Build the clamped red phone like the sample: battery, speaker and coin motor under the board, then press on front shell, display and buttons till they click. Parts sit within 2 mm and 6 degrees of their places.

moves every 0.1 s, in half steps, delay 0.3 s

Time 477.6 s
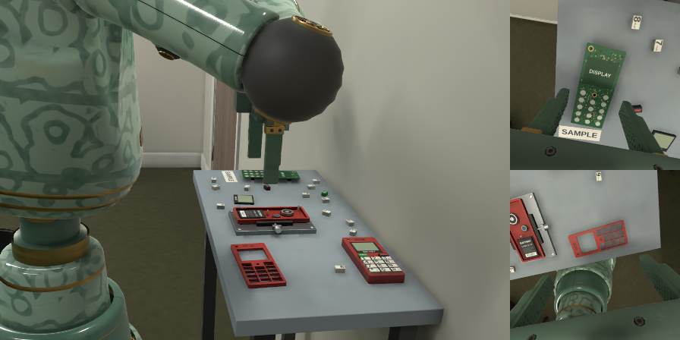C518 R507561450500600500520500402110e510514378 L515590557499600501514501401064e453530592

L500516500
L500506500
hold
hold
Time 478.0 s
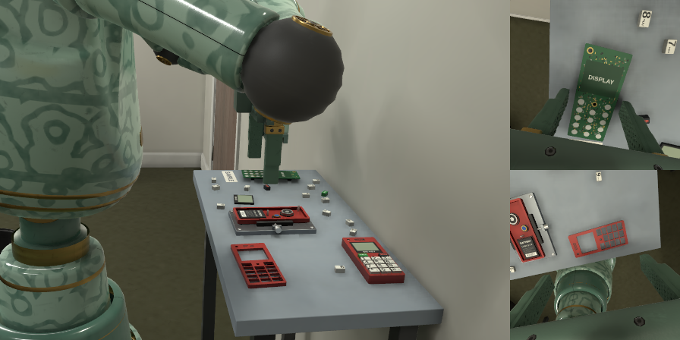C518 R507561450500600500520500402110e510514378 L515597558499600501514501401064e452533590

hold
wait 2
L500500500500500500494
hold
L498498499500500500494
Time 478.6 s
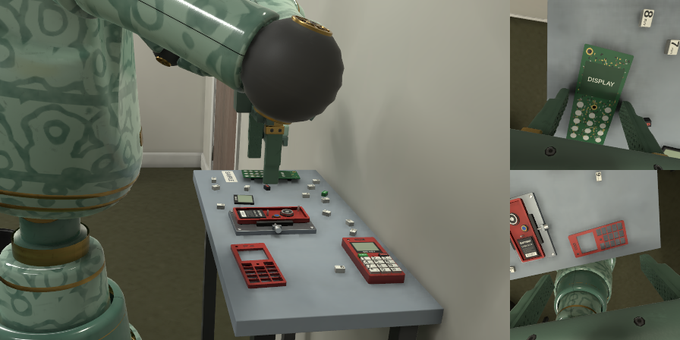C518 R507561450500600500520500402110e510514378 L515598558499600501514501401064e452534590

L498498499
L500500500500500500494
L500500500
L500488500
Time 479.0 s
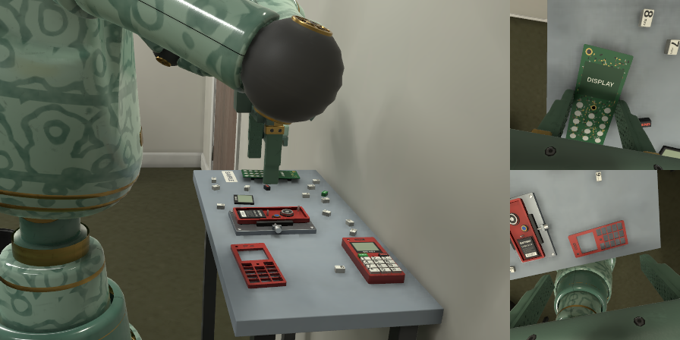C518 R507561450500600500520500402110e510514378 L515598558499600501514501401053e452534590

L500470500
L499458493
L498458478
L498464447500498500500
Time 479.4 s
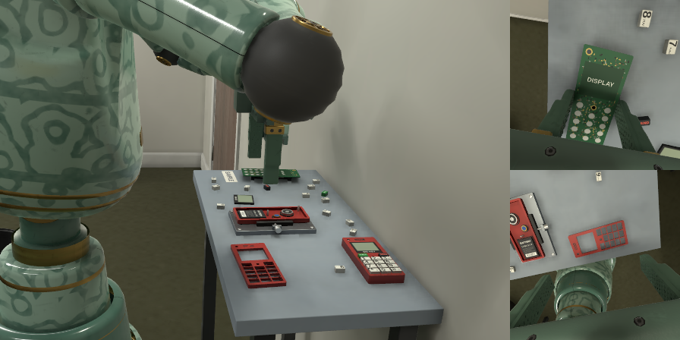C518 R507561450500600500520500402110e510514378 L515596558499600501514501401052e452533590

L497474408
L499482383500496500500
L499488376500494500500e556522439
L498494378e554524432
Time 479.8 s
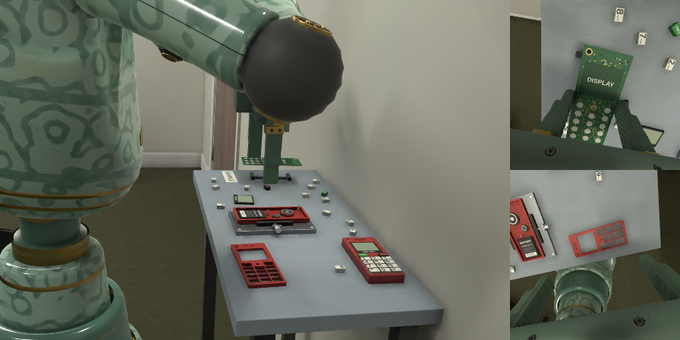C518 R507561450500600500520500402110e510514378 L514588549500600501515501401052e455531590

L497498377498496499500e554520427
L497504377498494499500e551518419
L498508378e546518411
L496510394500496500500e534516419
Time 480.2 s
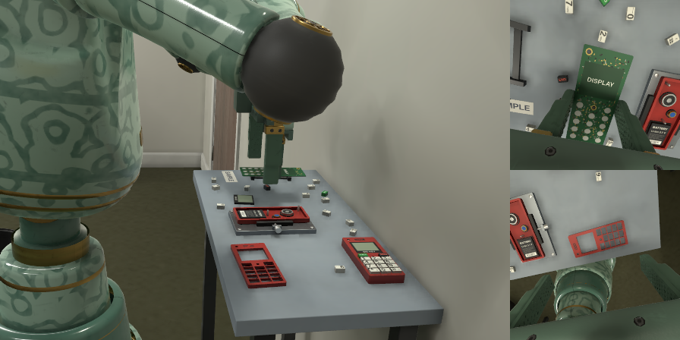C518 R507561450500600500520500402110e510514378 L515587522500600502518502402052e467535578

L497508423
L499504456
L499502482
L499500497
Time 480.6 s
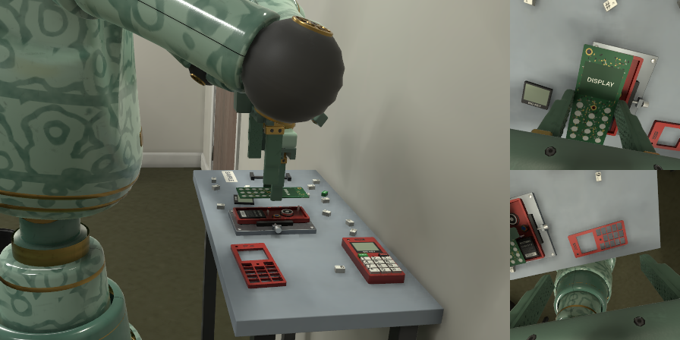C518 R507561450500600500520500402110e510514378 L514589498499600502521502402052e477539559

hold
hold
hold
L500514500
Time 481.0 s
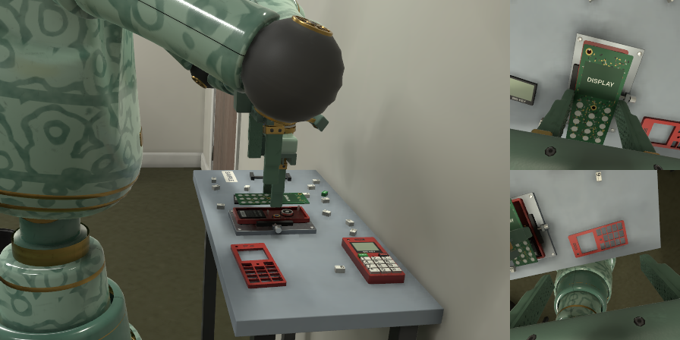C518 R507561450500600500520500402110e510514378 L514589494500600502521502402052e478539554

L500528500499498502500
L498526499
L500514500
L500510500
L500510500
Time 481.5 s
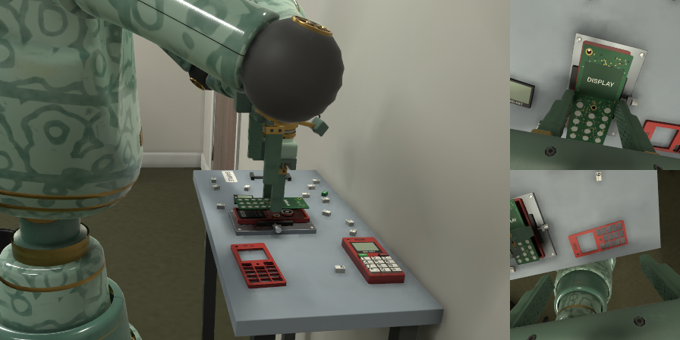C518 R507561450500600500520500402110e510514378 L514593494499600501522502402052e477541554

L500506500
L498502499
hold
hold
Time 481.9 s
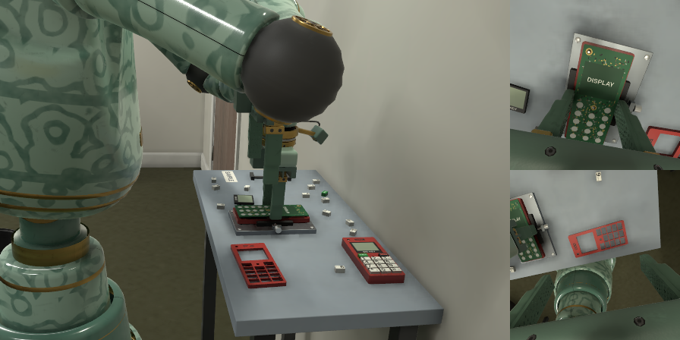C518 R507561450500600500520500402110e510514378 L515596494499600501522502402052e476542553

L498502499500500500510
L498502499500500500506
L499500502
hold
R500504500500492500460 L500488500
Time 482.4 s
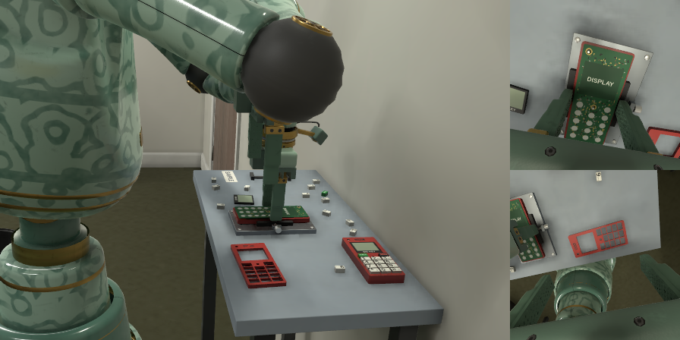C518 R507561450500600500520500402110e510514378 L515596494499600501522501402057e476542553

R498512499500476500500 L500470500
R499522497500452500500 L496438509
R502534496500430500500 L490402524
R500544496498418499500e473548497 L480406554
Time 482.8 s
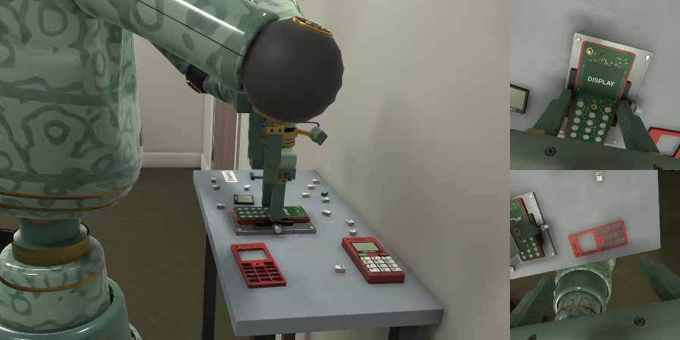C518 R507561450500600500522500402090e510515378 L514595494499600501522501402058e476542554

R499548497498414499500e470552499 L465444594e473468593
R499552497500412500500e468550498 L457478619
R499554497500412500500e468546498 L452494625499500502500
R500556496501412498500e467542497 L452504625
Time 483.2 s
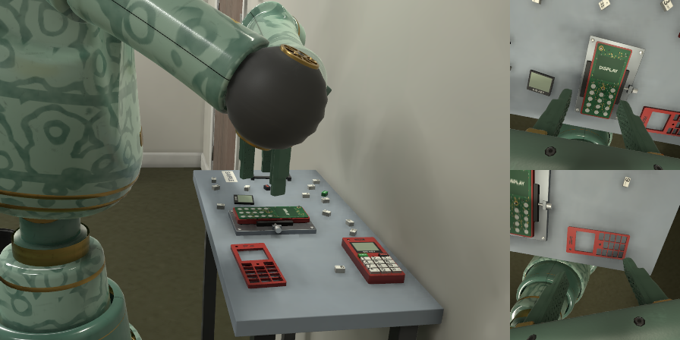C518 R507569449500600500565500424070e506522378 L512578500500600501522501403058e480532563

R500558496501412498500e468538500 L453512623500500500500
R500552496498424499500e473532502 L457514608
R499538497498446499500 L469512580
R499522497500468500500 L483508547
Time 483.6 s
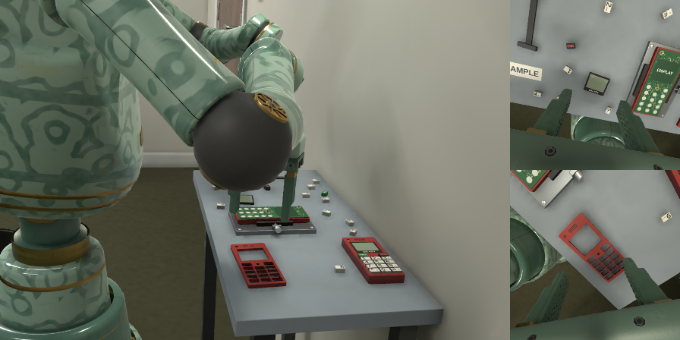C518 R507581449499600500598501480070e499532377 L503575526500600500522500402058e464530585

R501508498500486500500 L492504518
hold
hold
hold
